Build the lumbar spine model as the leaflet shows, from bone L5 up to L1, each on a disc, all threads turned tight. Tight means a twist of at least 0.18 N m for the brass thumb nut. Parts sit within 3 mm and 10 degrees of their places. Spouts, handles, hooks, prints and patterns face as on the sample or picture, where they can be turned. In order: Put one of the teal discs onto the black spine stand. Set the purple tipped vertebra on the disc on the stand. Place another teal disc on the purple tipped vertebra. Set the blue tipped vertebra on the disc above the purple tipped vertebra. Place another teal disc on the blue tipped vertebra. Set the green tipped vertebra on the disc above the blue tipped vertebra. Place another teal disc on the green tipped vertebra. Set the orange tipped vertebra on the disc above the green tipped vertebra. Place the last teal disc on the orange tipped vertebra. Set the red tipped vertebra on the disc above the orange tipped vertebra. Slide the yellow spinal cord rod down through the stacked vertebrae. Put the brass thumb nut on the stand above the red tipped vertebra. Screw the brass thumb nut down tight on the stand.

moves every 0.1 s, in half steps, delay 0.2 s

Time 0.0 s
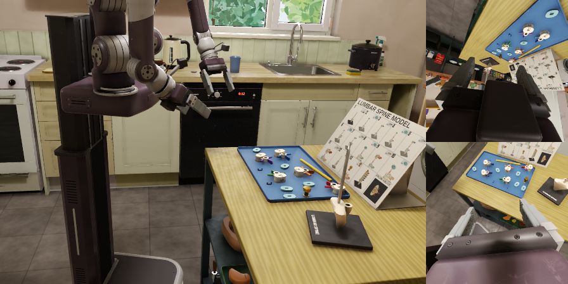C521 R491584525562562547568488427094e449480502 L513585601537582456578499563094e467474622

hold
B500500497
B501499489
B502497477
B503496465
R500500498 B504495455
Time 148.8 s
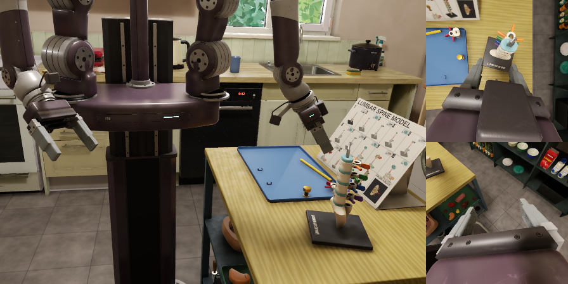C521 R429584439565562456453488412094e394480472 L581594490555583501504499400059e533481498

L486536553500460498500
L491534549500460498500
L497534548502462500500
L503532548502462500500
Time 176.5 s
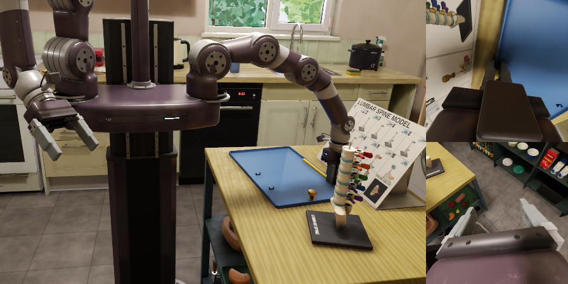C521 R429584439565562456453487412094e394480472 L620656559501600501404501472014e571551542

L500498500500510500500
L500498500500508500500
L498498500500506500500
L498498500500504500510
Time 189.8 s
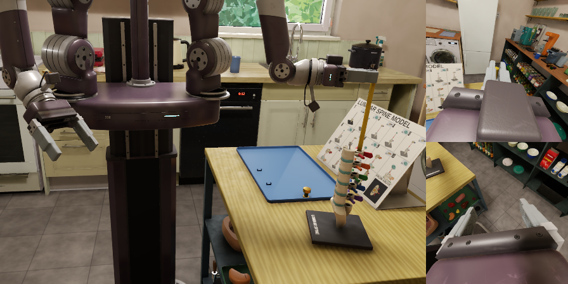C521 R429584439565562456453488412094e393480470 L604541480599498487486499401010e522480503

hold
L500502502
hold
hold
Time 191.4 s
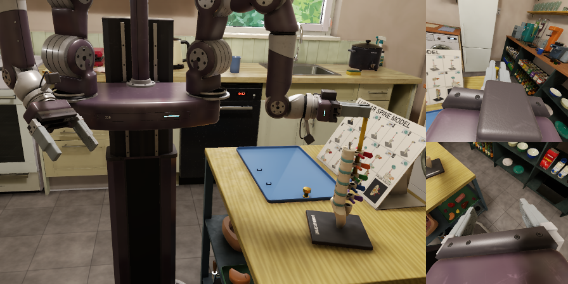C521 R429584439565562457453488412094e393480470 L604567479599498487487499401010e537500493

L498550502
L498548502
L498548502
L498544500
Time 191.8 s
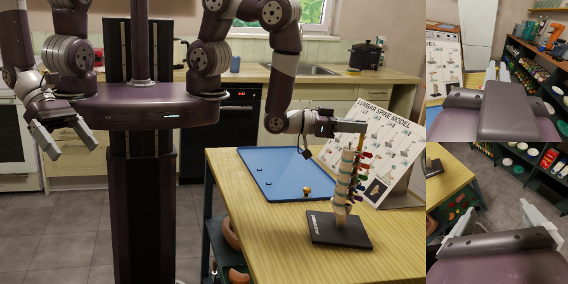C521 R429584439565562457453488412094e393480470 L605577479599498487487499401010e542510490

L498534500
L498520502
L498512502
L498508502500500500510
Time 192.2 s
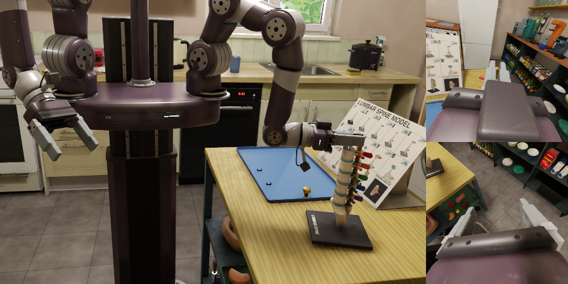C521 R429584439565562457453488412094e393480470 L605584479599498486486499401010e544517489

L500504502500500500508
hold
hold
hold
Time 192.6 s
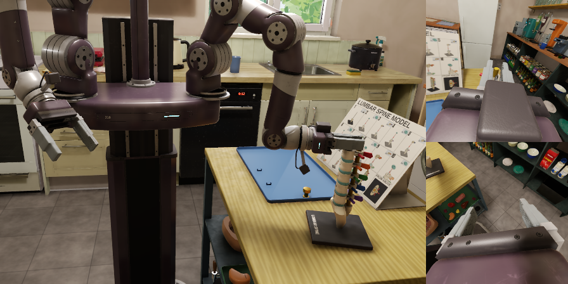C521 R429584439565562457453488412094e393480470 L605586479599498487487499401018e545519488

hold
hold
hold
L496498502
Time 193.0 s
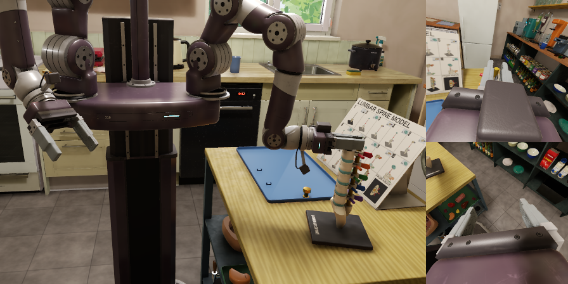C521 R429584439565562457453488412094e393480470 L605586479599498487486499401018e545519488

hold
hold
hold
hold
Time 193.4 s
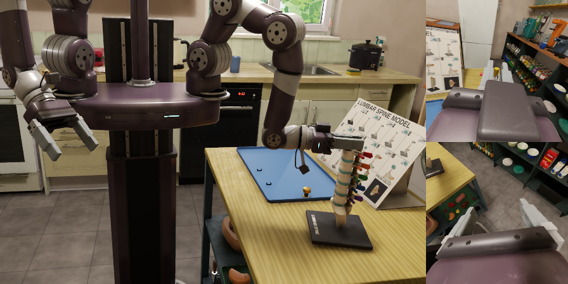C521 R429584439565562457453488412094e393480470 L604586479599498486486499401018e544519488

L492490501
L482478503
L466460506
L457452511500500502500
L464464524501498512500
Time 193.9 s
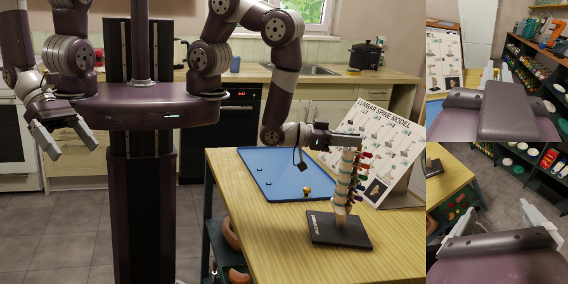C521 R429584439565562457453488412094e393480470 L600580480599499486486499401018e542514488

L479486539502496522500
L492508552504494530500
L498524556503492536500
L496536558503490538500
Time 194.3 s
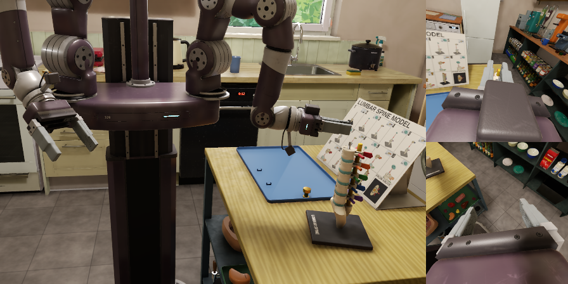C521 R429584439565562457453488412094e393480470 L596578487599513489489499401018e538503494

L494542556503490538520
L496548556503492538500
L496556556501492538512
L494564558502490536500
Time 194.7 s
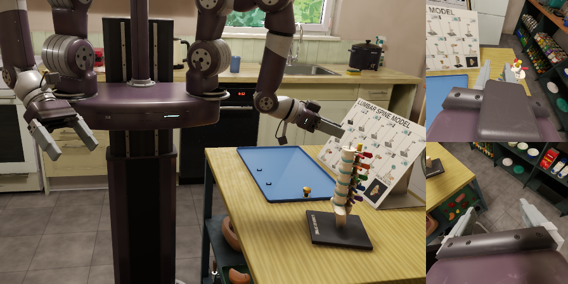C521 R429584439565562457453488412094e393480470 L595588500591542496496499400042e540496502

L492570558502490536500
L492578556501490538500
L492582556499490538500
L492590556499490538500
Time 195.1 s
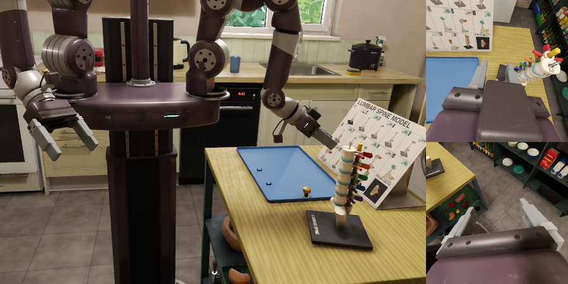C521 R429584439565562457454488412094e393480470 L595602511579562501502499400042e546498510

L490596553497490538500
L490600551498490536500
L489600549498490534500
L491594543498492530500
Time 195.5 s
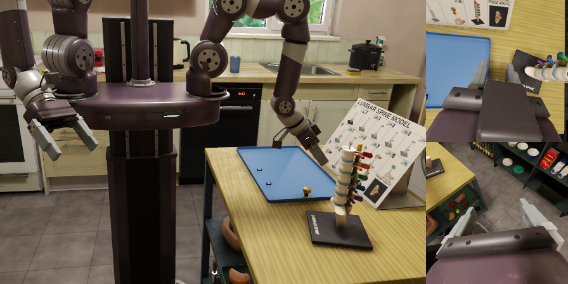C521 R429584439565562457454488412094e393480470 L593622522559580504509499400042e555507519

L492582534498494524500
L493560520499496514500
L493536508500498506500
L496514502
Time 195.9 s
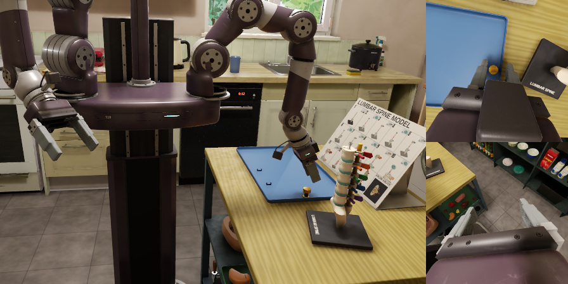C521 R429584439565562457454487412094e393480470 L592640529544589505513499401042e561519525

L498502500
hold
hold
hold
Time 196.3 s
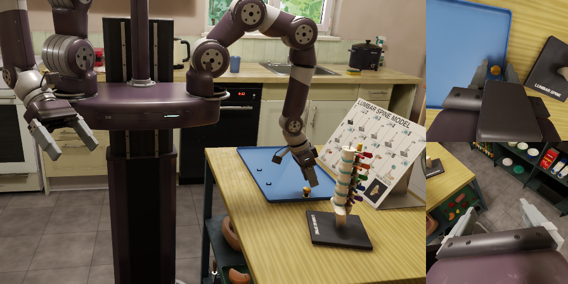C521 R429584439565562456453487412094e393480470 L592642530544590506514500401042e562522526

hold
L500498498
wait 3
L500506500
L500516500
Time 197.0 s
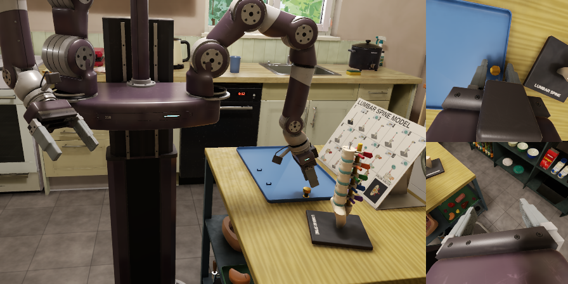C521 R429584439565562456453487412094e393480470 L592642529544590506514500401042e562521526

L498530500
L498536500
L498530500
L498520500
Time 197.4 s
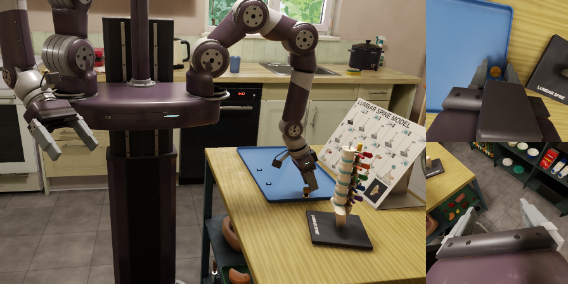C521 R429584439565562456453487412094e393480470 L592648530544590506514500401042e563527526

hold
hold
hold
L500498500500500500460
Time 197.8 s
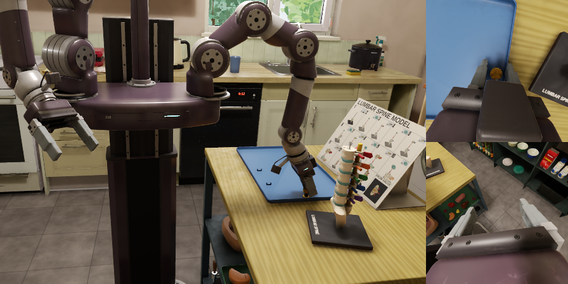C521 R429584439565562456453487412094e393480470 L592651530544590506514500401042e564530526

L500498500500500500460
L498498500500500500464
hold
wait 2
L500486500
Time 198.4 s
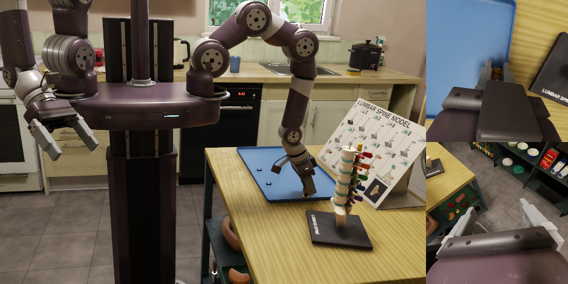C521 R429584439565562456453487412094e393480470 L592651530544590506514500401025e564530526

L500470498
L501446492500502500500
L501426482500506500500
L504410464500512500500
L508402448500516500500
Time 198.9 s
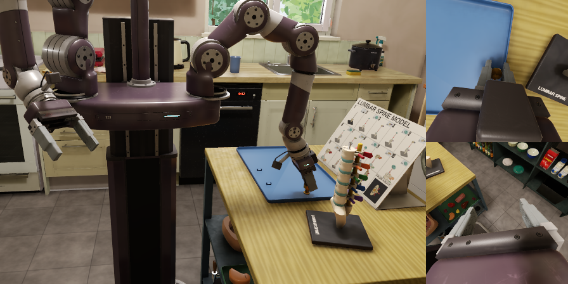C521 R429584439565562456453487412094e393480470 L592643529544590505513500401025e562520524

L508398440500518500500
L508398438500518500500
L510398439498518500500
L510398439498518500500
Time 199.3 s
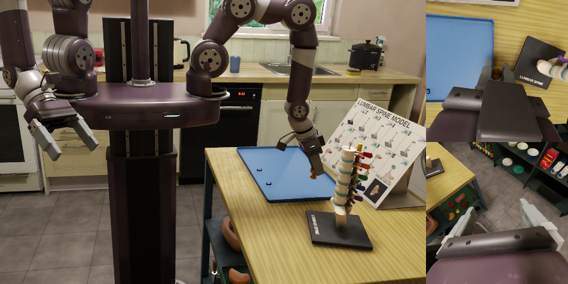C521 R429584439565562456453487412094e393480470 L594620517545590500500500400025e554501517

L510398441500518502500
L510398441500518502500
L510398439498518500500
L510400439498518500500
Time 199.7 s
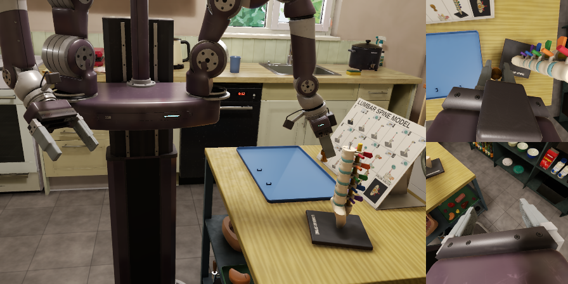C521 R429584439565562456453487412094e393480470 L596599504544590495488500401025e542485511

L508400436500518500500
L509408434500516500500
L509442428498516500500
L509480428498518500500
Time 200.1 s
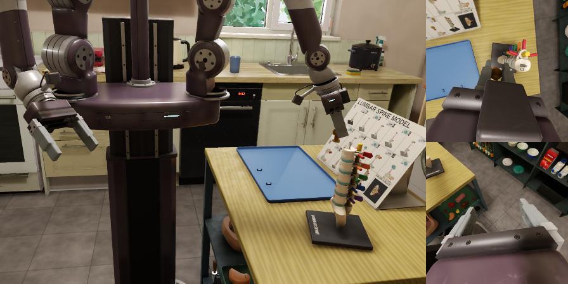C521 R429584439565562456453487412094e393480470 L598579492543590489476500403025e531475509

L508502440500516500500
L507508458500510500500
L504506478
L499500492498502500500
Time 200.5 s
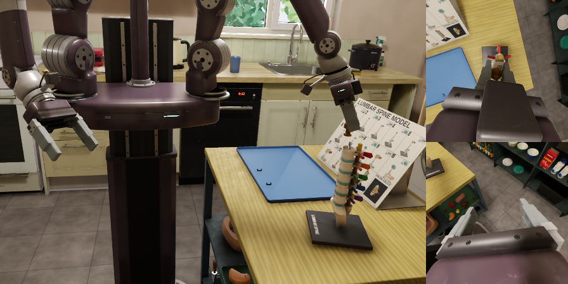C521 R429584439565562456453488412094e393480470 L600578481542590485467500406025e532475505

hold
hold
hold
L500502500
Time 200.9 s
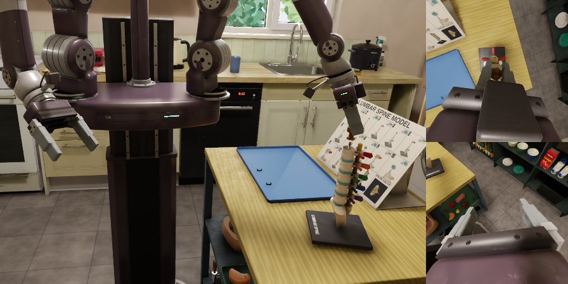C521 R429584439565562456453488412094e393480470 L600578479542590484466499406025e532476505

L500506500
L498508502
L498510502
L498510500
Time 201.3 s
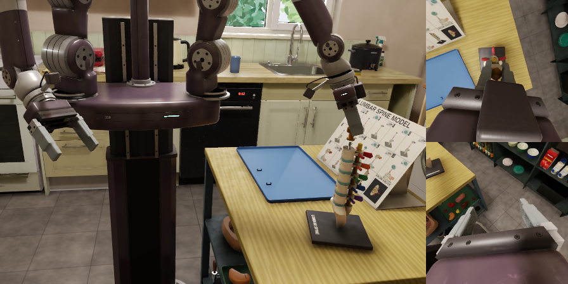C521 R429584439565562457453488412094e393480470 L600579479542590484466499406025e533476505

L500508500
L498508500
L498508500
L498508500
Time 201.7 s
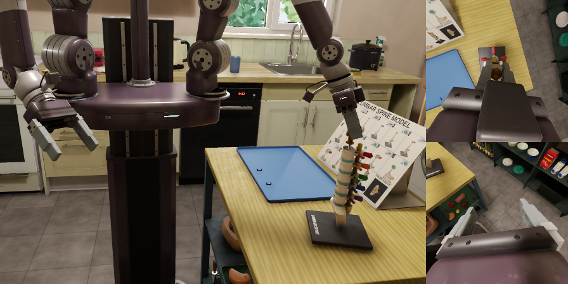C521 R429584439565562456453488412094e393480470 L600581479542590484466499406025e534477504

L500508500
L500508502
L498508502
hold
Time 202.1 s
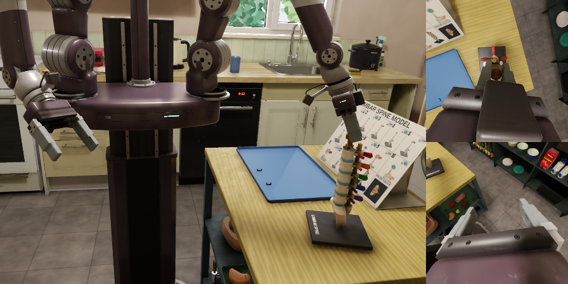C521 R429584439565562457453488412094e393480470 L601584479542590484466499406025e536478504

hold
hold
L500498500
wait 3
L500498500500500500513
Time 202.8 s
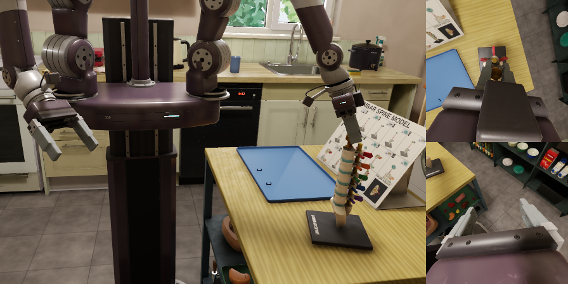C521 R429584439565562456453488412094e393480470 L601584479542590484466499406025e536478503

hold
hold
hold
L496500502
L496502502502500504500
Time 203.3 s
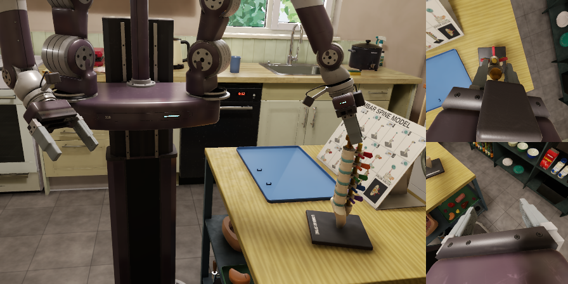C521 R429584439565562457453488412094e393480470 L601584479542590484466499406038e536478503

L494502502505500512500
L494502502509500521500
L492500503512502527500
L490500505512502533500
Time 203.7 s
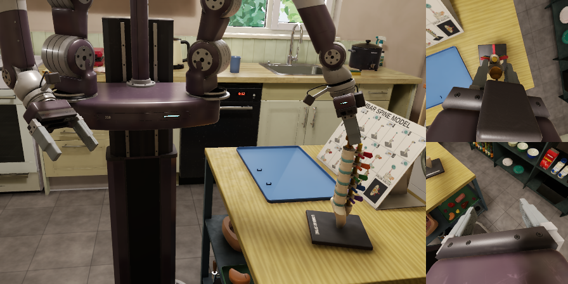C521 R429584439565562456453488412094e393480470 L600585479534593487466499406038e538479503

L490498505514500535500
L490498503512500533500
L490496503510500527500
L492498503507500519500
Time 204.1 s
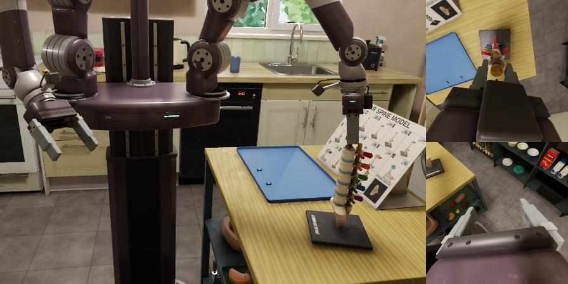C521 R429584439565562457453488412094e393480470 L598585480509600496465500406038e543481501

L494498502505500510500
hold
L498498502500500502500
L498498502
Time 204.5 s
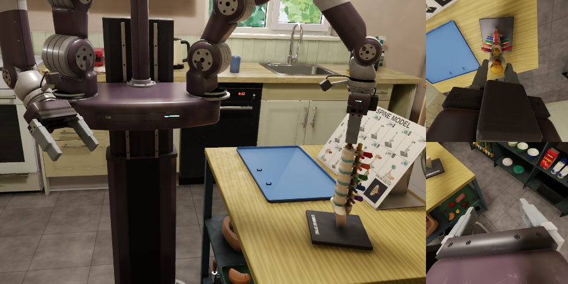C521 R429584439565562457453488412094e393480470 L597585480502600500465500406038e546483499

hold
hold
L498498500500478500497
L498498500500452500500
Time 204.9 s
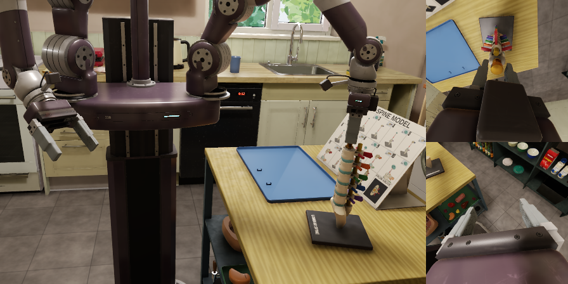C521 R429584439565562456453488412094e393480470 L597585480501600499465500406038e546483500

L498498500500422500500
L498498502500398500500
L498498502500388500500
L498498502500386500500
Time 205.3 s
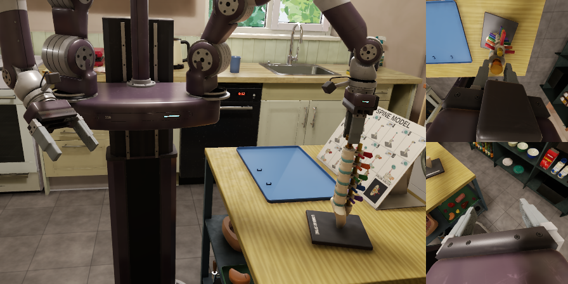C521 R429584439565562457453488412094e393480470 L597585480501600499516499401035e546483500

L498498500500386500500
L498498500500386500500
L498498500502386500500
L500498502502384500500
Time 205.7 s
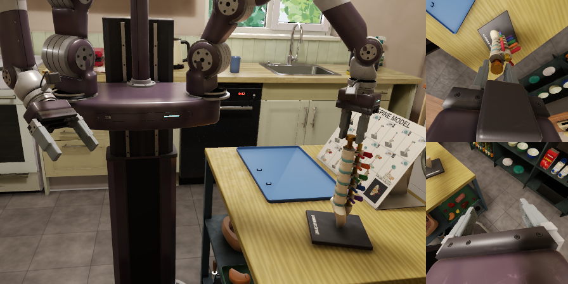C521 R429584439565562457453488412094e393480470 L597585480501600500583499444035e546483499

L500498500500384498500
L498498500500386498500
L496498502500386500500
L498498502500390500500
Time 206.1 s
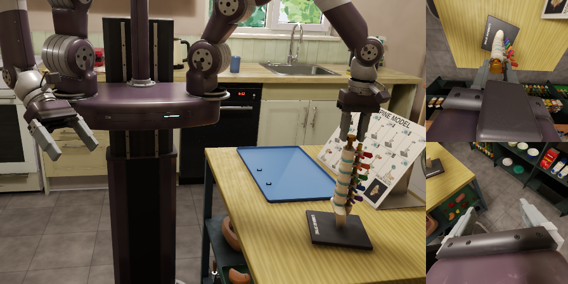C521 R429584439565562457453488412094e393480470 L597585480501600500597499523035e546484499

L498498502500408500500
L498498500500436498486
L498498500500486498500
L498498500500536500500
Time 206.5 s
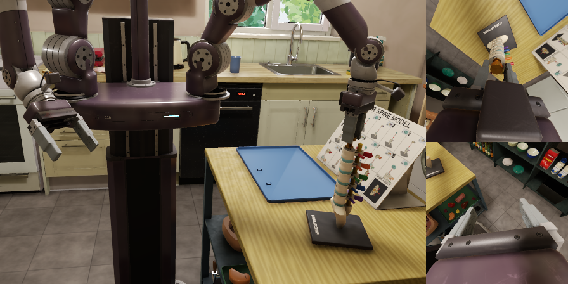C521 R429584439565562457453488412094e393480470 L597585480501600500563500578030e546484499

L498498502500578500500
L498498502500602500500
L498498502500614500500
L498498502500616500500
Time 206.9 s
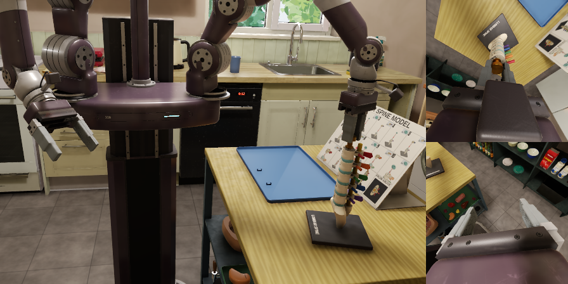C521 R429584439565562457453488412094e393480470 L597585480501600500591499542026e546484499

L500498502500616500500
L500498502500616500500
L500498502500616500500
L500498500500616500500
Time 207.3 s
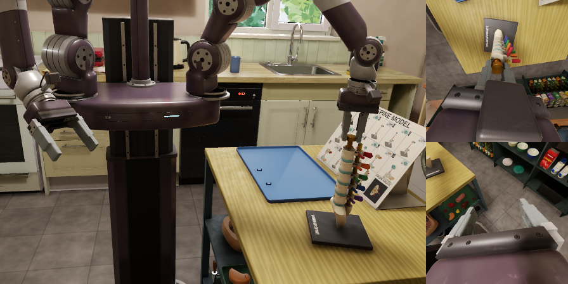C521 R429584439565562457453488412094e393480470 L597585480502600500587499452026e546484499

L500498500500616500500
L500498500500616500500
L500498500500616500500
L500498500500616500500
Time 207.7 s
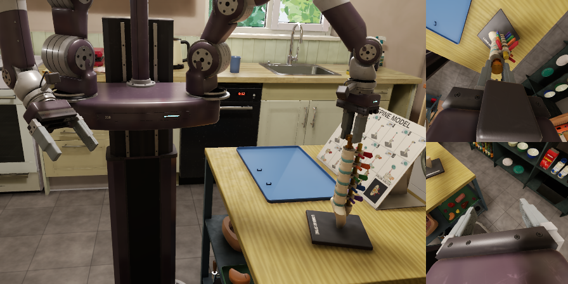C521 R429584439565562456453488412094e393480470 L597585480502600500523499403026e546484499

L500498500500616500500
L500498500500616500500
L500498500500616500500
L500498500500616500500
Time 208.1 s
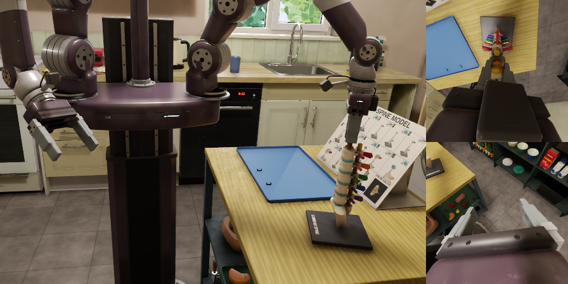C521 R429584439565562456453488412094e393480470 L597585480501600499443500418026e546484500

L500498500500616500500
L500498500500616500500
L500498500500616500500
L500498500500612500500
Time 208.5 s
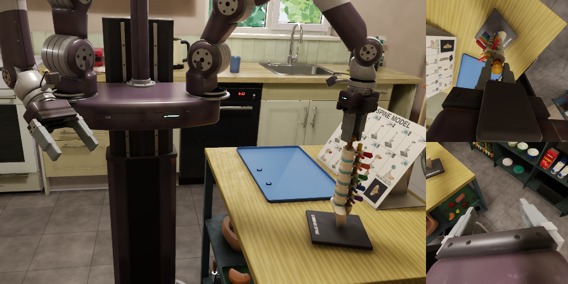C521 R429584439565562456453488412094e393480470 L597585480501600500401501486026e546484500

L498498500500592500500
L498498500500568500500
L498498500500538500500
hold
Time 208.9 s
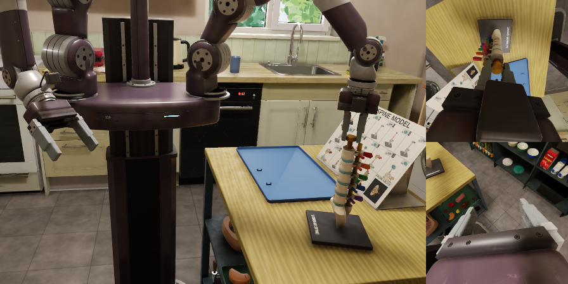C521 R429584439565562456453488412094e393480470 L597585480501600500411501545026e546484500

hold
hold
L498498500500476500510
L498498500500450500500
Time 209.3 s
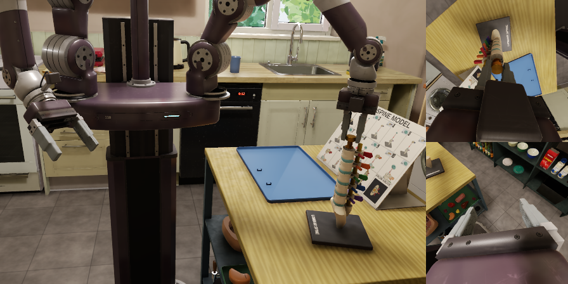C521 R429584439565562456453488412094e393480470 L597585480501600500412501547026e546484499

L498498500500420500500
L498498500500398500500
L498498502500388500500
L498498502500384500500
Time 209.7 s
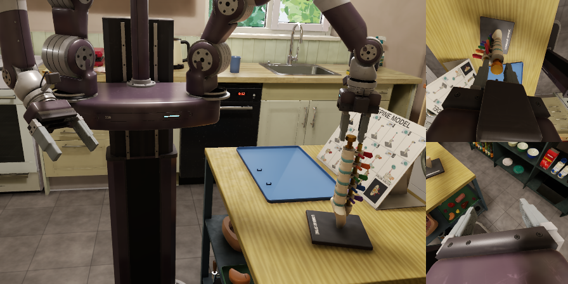C521 R429584439565562457453488412094e393480470 L597585480501600500400501496036e546484499

L498498502500384500500
L498498500500384500500
L498498500500384500500
L498498500500384500500
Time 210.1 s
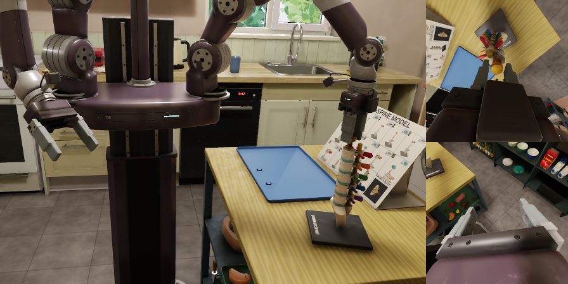C521 R429584439565562456453488412094e393480470 L597585480501600500435501424036e546484499

L498498502500384500500
L498498502500384500500
L498498502500384498500
L500498500500384498500
